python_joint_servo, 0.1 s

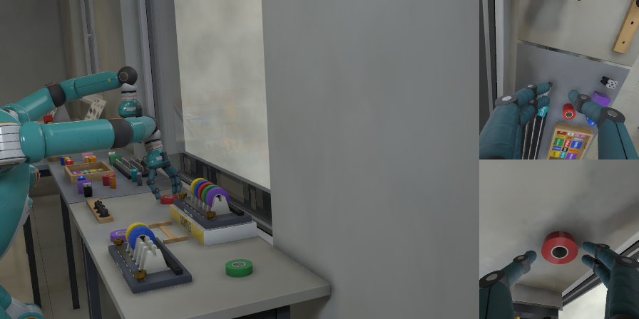R joints 121 10 -78 49 76 -96 35, 586 78 35, 14 -25 -96, 87 50 0, 70, tips 0 -44 145, 12 43 146, -12 43 147. L joints 119 84 -72 92 -77 100 -133, 539 330 192, -1 1 -100, -99 -16 0, 28, tips 0 23 145, 12 -22 147, -12 -22 147. Torso joints 342. Base. Camera 103 -1765 487, 37 91 -18, 92 -39 -6
right.servo_j([2.108, 0.178, -1.366, 0.860, 1.334, -1.674, 0.603])
right.gripper.move(0.070)
right.move_thumb(0.000, -0.044, 0.145)
right.move_index(0.012, 0.043, 0.146)
right.move_middle(-0.012, 0.043, 0.147)
left.servo_j([2.083, 1.466, -1.255, 1.607, -1.338, 1.747, -2.330])
left.gripper.move(0.028)
left.move_thumb(0.000, 0.023, 0.145)
left.move_index(0.012, -0.022, 0.147)
left.move_middle(-0.012, -0.022, 0.147)
torso.move(0.342)
base.move(0.000, 0.000, 0.000)

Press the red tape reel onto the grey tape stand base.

right.servo_j([2.084, 0.178, -1.373, 0.861, 1.318, -1.655, 0.604])
right.gripper.move(0.071)
right.move_thumb(0.000, -0.045, 0.145)
right.move_index(0.012, 0.044, 0.146)
right.move_middle(-0.012, 0.044, 0.147)
left.gripper.move(0.027)
left.move_thumb(0.000, 0.022, 0.145)
